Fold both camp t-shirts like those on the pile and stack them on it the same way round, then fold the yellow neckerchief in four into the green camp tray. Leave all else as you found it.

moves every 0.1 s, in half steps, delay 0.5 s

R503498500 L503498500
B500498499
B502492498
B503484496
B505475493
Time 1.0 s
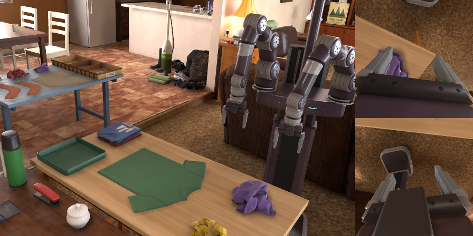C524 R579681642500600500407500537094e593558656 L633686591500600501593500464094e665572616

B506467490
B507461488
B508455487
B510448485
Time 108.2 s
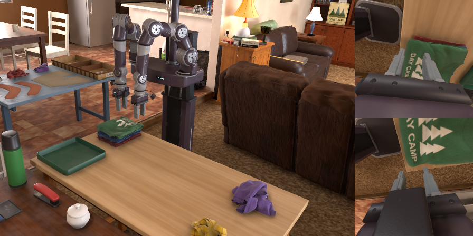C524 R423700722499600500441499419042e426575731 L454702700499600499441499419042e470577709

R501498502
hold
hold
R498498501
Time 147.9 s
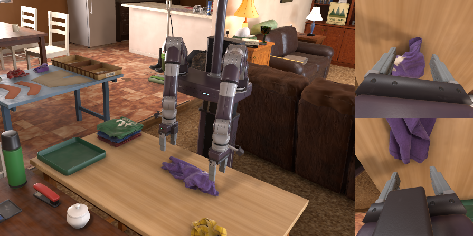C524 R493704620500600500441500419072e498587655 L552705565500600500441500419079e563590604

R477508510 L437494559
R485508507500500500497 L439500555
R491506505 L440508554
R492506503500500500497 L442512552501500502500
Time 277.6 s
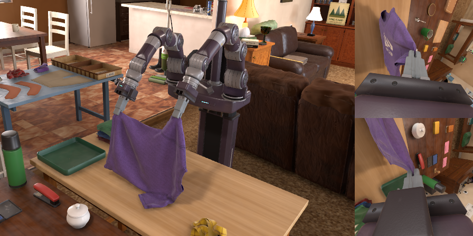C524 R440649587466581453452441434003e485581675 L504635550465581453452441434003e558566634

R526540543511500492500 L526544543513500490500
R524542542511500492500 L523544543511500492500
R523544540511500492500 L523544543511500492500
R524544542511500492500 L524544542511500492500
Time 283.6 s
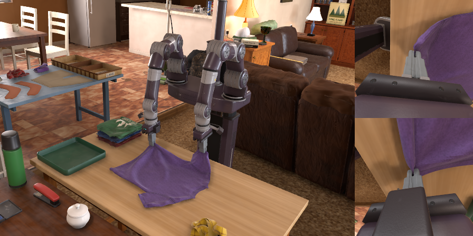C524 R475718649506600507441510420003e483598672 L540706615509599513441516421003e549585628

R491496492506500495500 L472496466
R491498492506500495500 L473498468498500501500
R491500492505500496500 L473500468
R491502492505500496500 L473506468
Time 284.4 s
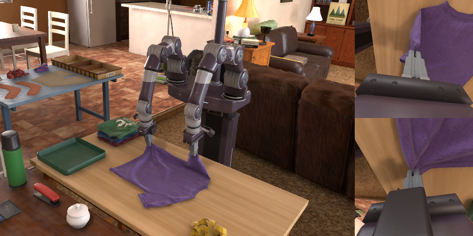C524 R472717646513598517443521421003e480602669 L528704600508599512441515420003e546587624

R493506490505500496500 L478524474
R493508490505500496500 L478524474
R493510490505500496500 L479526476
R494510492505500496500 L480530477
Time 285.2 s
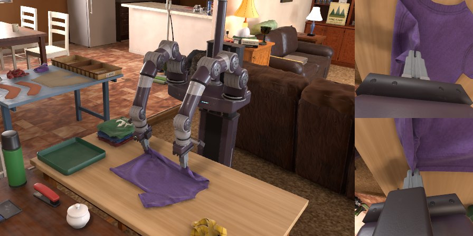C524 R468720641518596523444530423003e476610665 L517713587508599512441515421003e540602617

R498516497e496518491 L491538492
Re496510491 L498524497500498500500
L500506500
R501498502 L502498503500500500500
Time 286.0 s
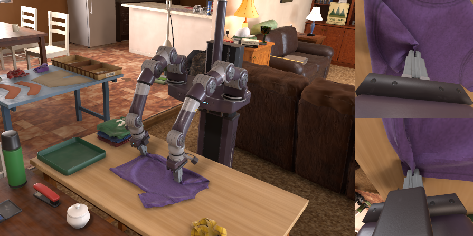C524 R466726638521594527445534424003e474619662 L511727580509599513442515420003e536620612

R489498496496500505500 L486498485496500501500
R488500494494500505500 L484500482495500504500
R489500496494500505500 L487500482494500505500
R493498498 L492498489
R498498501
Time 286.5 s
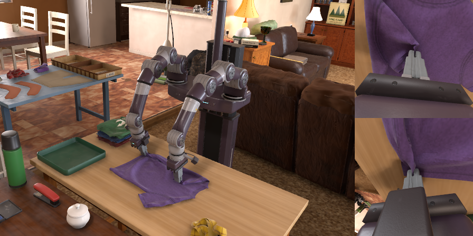C524 R466726638520594527445534424003e474619662 L511727580509599512442515420003e536621612

R500498503498500501500
hold
hold
R503498500498500501516 L501498502498500501516
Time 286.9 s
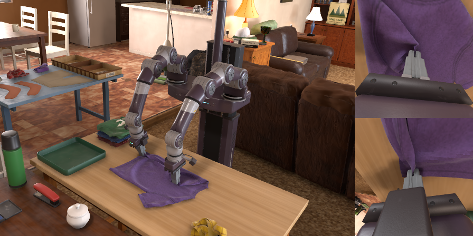C524 R464726636517596523444529423003e473618662 L508727576507599509441512420003e535623612

R502498499495500504527 L501498502497500502527
R500498500492498506500 L501500502497500502500
R498500497489498508500 L498500497494500505500
R493500490484500512500 L490500487490500507500
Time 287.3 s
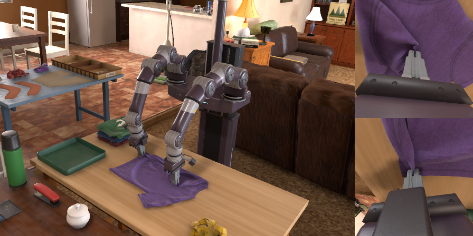C524 R463726636516596522443528422003e473617662 L508727576507599509441511420003e535623612

R489502486479500516500 L484502479490500507500
R487500482481500512500 L482502476494500505500
R487498482486500508500 L481500475495500504500
R487500482490500507500 L481498475
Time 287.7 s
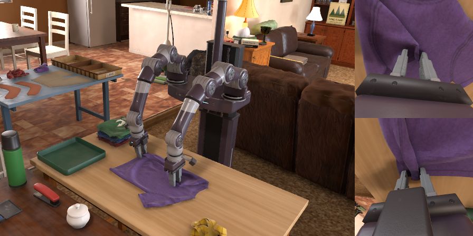C524 R463726636514597519443524421030e474616663 L508728576505600507441509420030e536622612

R487498482492500506503 L483496475498500501505
R488488487495500504500 L487488480
R491476492 L492476486500500500510
R492456496498500501500 L494454489
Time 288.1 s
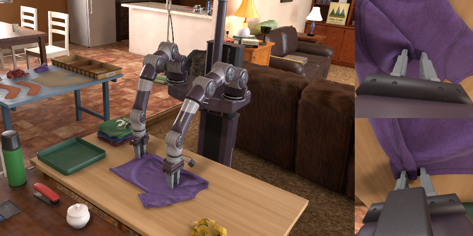C524 R461727633505600506442508419030e475613664 L505728571501600501441502419030e535624612

R493444498 L500442493
R497460500 L500458497
R498486501500500500503 L501484502
hold
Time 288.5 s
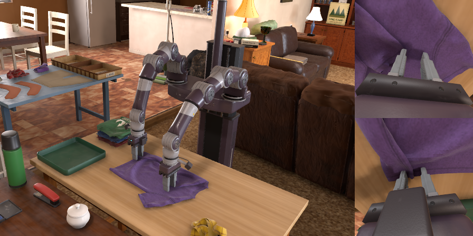C524 R458726629501600501442501419033e475612664 L501728566500600500441500419035e535629611

hold
R501498502
hold
hold
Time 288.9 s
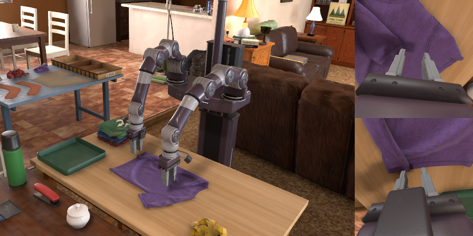C524 R457717628500600500442500419033e476605666 L500718564500600500441500419040e535623610

hold
hold
B503500500
B513500500
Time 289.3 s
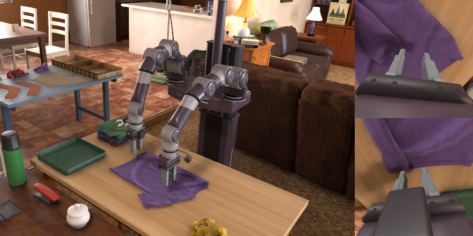C524 R456717628500600500442500419036e476605666 L500718564500600500441500419040e535623610

B526500500
B538500500
B546500500
B549500501
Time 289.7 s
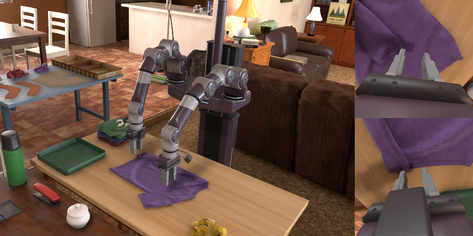C524 R456717628500600500442500419036e475605666 L500718563500600500441500419040e535623610

B547500501
B541500500
B531500500
B518500500
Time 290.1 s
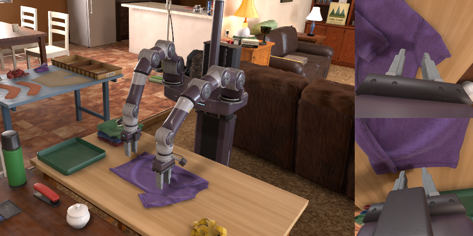C524 R449717618500600500442500419036e469606658 L493718554500600500441500419040e529623602

hold
hold
hold
hold
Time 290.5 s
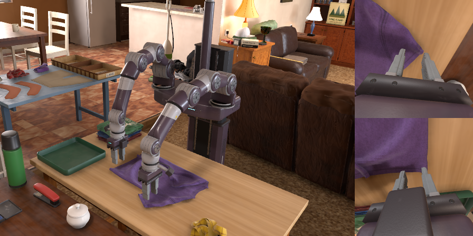C524 R437717601500600500442500419036e458605642 L481719537500600501441501419040e518623586

L498502497
hold
hold
hold
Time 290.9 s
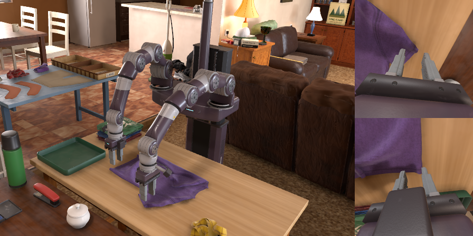C524 R436717600500600500442500419036e455605638 L480718536500600500441500419040e515622582

hold
hold
R491518504500500500497 L497518512
R483536508500502500500 L495536524
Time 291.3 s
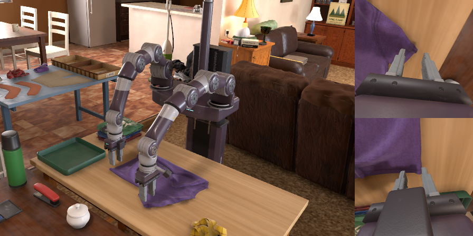C524 R436717599500600500442500419036e455605638 L480718535500600500441501419040e515623582

R485538506 L496538521
R491532504 L498532511
R496528505 L500530507
R500524503 L501524504
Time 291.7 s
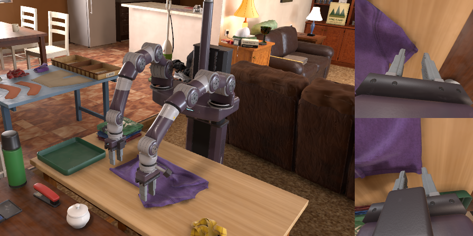C524 R436717600500600500442500419036e455605638 L480718535500600500441500419040e515623582

R501514502 L502512503
hold
L501498502
hold
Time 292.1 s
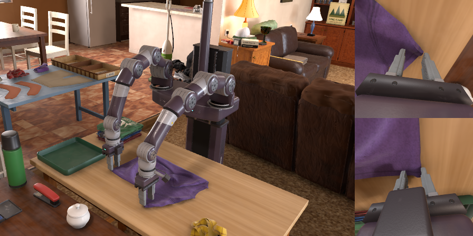C524 R433726601500600500441501419033e452612637 L479727539501600501441501419040e513628583

hold
R501500502 L501500502
R500502503 L501502502
R500504503 L501504502
R501504502 L501504502
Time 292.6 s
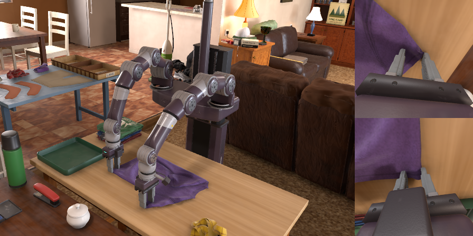C524 R433729601500600500441500419033e452615636 L479730539500600500441501419040e513631583

L500504503
hold
L502504503
R501504502500500500492 L502504503500500500490
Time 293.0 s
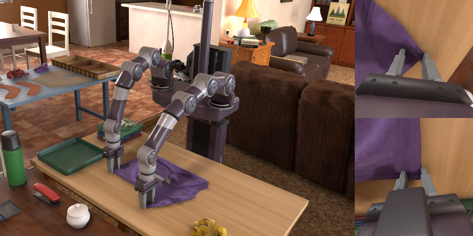C524 R432729601500600500441500419033e452615636 L479731539500600500441500419040e513632583

L502504503500500500490
hold
L501506502500500500503
R501504502498500501495 L501506502500500500495
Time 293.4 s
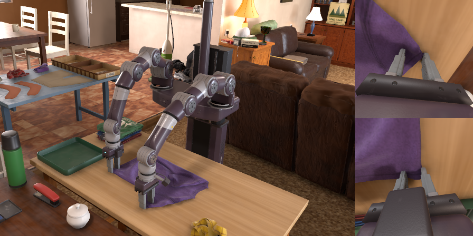C524 R432729601500600500441500419033e452616636 L479731539500600500441500419040e513633583

hold
R501504502500500500500 L502504503
hold
R500504500500500500494 L502504503500500500493
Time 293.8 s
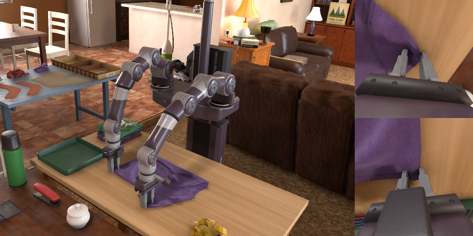C524 R433729601500600500441500419026e452616636 L479731539500600500441500419030e513633583

hold
R500504503500500500495 L501506502500500500493
hold
R501504502498500501497 L502504503500500500496
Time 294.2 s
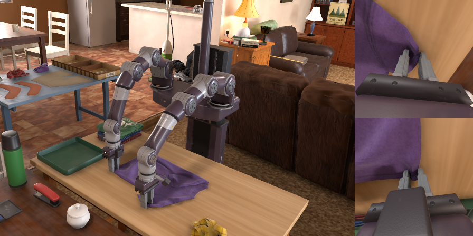C524 R433729601500600500441500419021e452616636 L479731539500600500441500419025e513633583

hold
R501504502500500500500 L502504503500500500495
hold
L502506503
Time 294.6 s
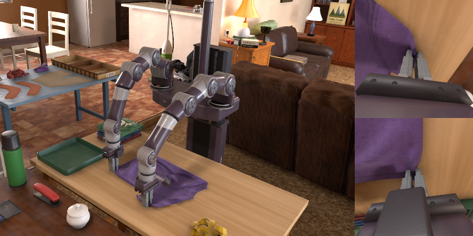C524 R432729601500600500441500419010e452616636 L479731539500600500441500419012e513633583

hold
hold
L502504503
hold
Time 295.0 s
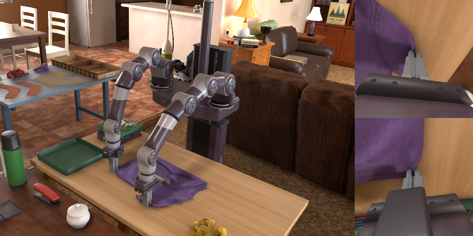C524 R432729600500600500441500419006e452616636 L479731539500600500441500419003e513633583

hold
L502506503
hold
hold
hold
L502504503
hold
L502506503
hold
hold
hold
hold
L502504503
hold
L502506503
hold
hold
hold
hold
L502504503
hold
L502506503
hold
hold
hold
hold
L502504503
hold
L502506503
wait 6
L502504503
hold
L502506503
hold
hold
hold
hold
hold
L502504503
hold
L502506503
hold
hold
hold
hold
L502504503
hold
R502502503 L502502503
L502500503
R502500503 L502496503498500501500
R502494503498500501500 L505484506
R504488505 L507468510
R503482508497500502500 L510456513498500501500
R504480509 L512450516
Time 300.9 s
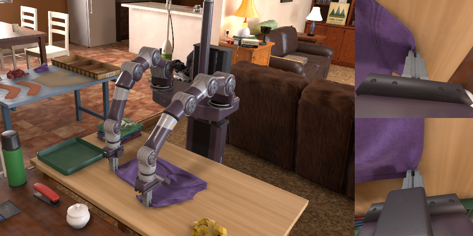C524 R432729601500600500441500419006e452616636 L479731539500600500441500419003e513633583

R506480508498500501500 L513452518
R506482508498500501500 L515458519500500500500
R507484510498500501500 L520464523
R508486511498500501500 L522466526500500500500
